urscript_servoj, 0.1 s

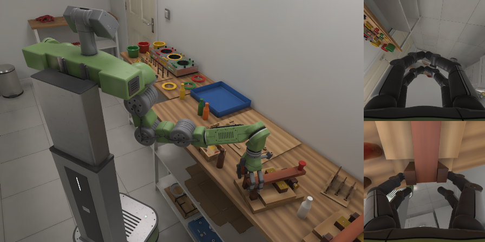R joints 82 9 83 22 51 -142 106, 135 -699 101, -7 -7 -100, -69 -72 10, 83, tips 18 -48 147, 18 51 147, -18 38 147, -18 -38 146. L joints 65 -24 91 82 77 -137 -26, 357 549 263, 61 35 -71, -74 57 -35, 0, tips 18 8 146, 18 -5 146, -18 -6 146, -18 7 146. Torso joints 650. Base. Camera -672 -759 961, 72 35 -59, 46 -89 4
servoj([1.4260, 0.1646, 1.4416, 0.3760, 0.8875, -2.4786, 1.8514]) # right
rq_move(87) # right
set_thumb([0.018, -0.048, 0.147]) # right
set_index([0.018, 0.051, 0.147]) # right
set_middle([-0.018, 0.038, 0.147]) # right
set_ring([-0.018, -0.038, 0.146]) # right
servoj([1.1340, -0.4168, 1.5812, 1.4286, 1.3483, -2.3992, -0.4588]) # left
rq_move(255) # left
set_thumb([0.018, 0.008, 0.146]) # left
set_index([0.018, -0.005, 0.146]) # left
set_middle([-0.018, -0.006, 0.146]) # left
set_ring([-0.018, 0.007, 0.146]) # left
set_torso([0.650])
set_base([0.000, 0.000, 0.0000])

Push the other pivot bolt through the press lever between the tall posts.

rq_move(117) # right
set_thumb([0.018, -0.046, 0.147]) # right
set_index([0.018, 0.048, 0.147]) # right
set_thumb([0.018, 0.006, 0.145]) # left
set_index([0.018, -0.002, 0.144]) # left
set_middle([-0.018, -0.002, 0.145]) # left
set_ring([-0.018, 0.003, 0.144]) # left
set_base([0.000, 0.000, 0.0001])
